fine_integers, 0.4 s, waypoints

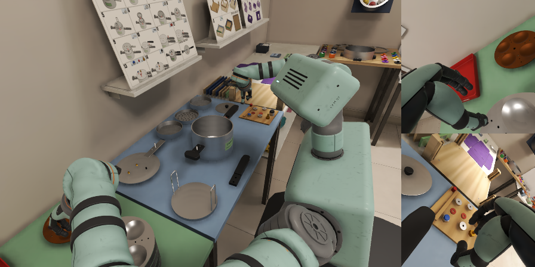R 463 -530 135, 0 1 -100, -13 -99 -1, 19, tips 13 18 90, 14 62 91, 5 37 63. L 539 387 217, 0 0 -100, -91 -42 0, 44, tips 12 -11 105, 17 -67 105, 3 -68 105. Base. Camera 115 512 685, 43 -71 -56, -87 -49 -5
46325,-53008,13543,-31213,1989,36,1910,1321,1757,8978,1393,6183,9102,527,3671,6274,53881,38724,21662,-26454,16867,-31,4398,1210,-1083,10479,1749,-6730,10531,321,-6752,10533,0,0,0

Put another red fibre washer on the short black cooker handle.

41702,-65284,8251,-29951,9313,67,1923,1324,1750,8979,1382,6119,9141,527,3590,6218,53881,38704,21668,-26455,16865,-26,4387,1223,-1085,10478,1745,-6660,10530,324,-6762,10532,-2,4,0
